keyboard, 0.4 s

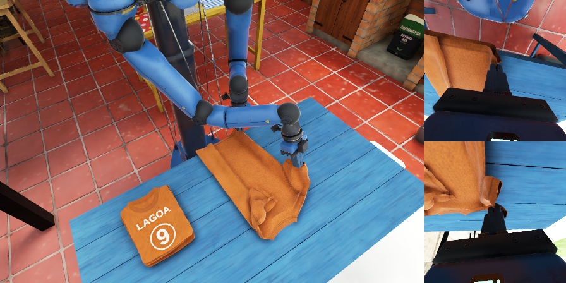R 266 788 494, 26 92 -28, 71 1 71, 2. L 68 840 728, 4 99 -17, 86 6 51, 2. Base. Camera 1676, -6 79 61, 100 7 0

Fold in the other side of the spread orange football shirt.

R> a37 r19 s23 k1 e7 l4 x2 L> a18 r9 s10 k2 q1 l2 x2
